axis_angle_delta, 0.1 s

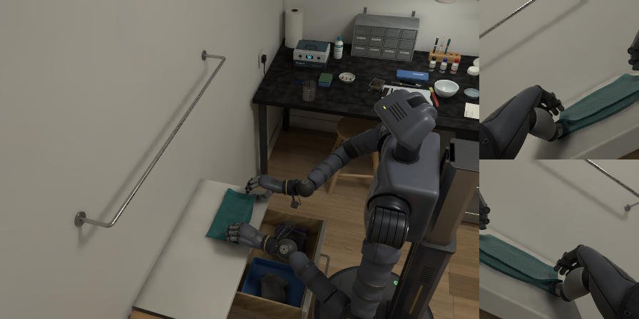R 576 -52 166, 73 18 -66, 67 0 74, 21, tips 15 29 124, 21 64 125, 4 64 125, -12 64 121, -27 66 109. L 574 155 166, 73 -16 -66, -67 0 -74, 22, tips 15 -29 125, 21 -65 126, 4 -65 125, -13 -64 122, -28 -66 110. Base. Camera 159 1063 1458, 28 -68 -68, -94 -33 -6

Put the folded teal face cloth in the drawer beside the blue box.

right position: 0.0 0.0 0.1; gripper: 2.4; thumb: 0.0 -0.2 0.1; index: 0.0 0.2 0.1; middle: 0.0 0.2 0.0; ring: 0.0 0.2 0.0; little: 0.0 0.3 0.0
left position: 0.1 0.0 0.2; gripper: 2.4; thumb: 0.0 0.1 0.0; index: 0.0 -0.1 0.0; middle: 0.0 -0.2 0.1; ring: 0.0 -0.2 0.0; little: 0.0 -0.3 0.0
base: 0.0 0.0 0.0
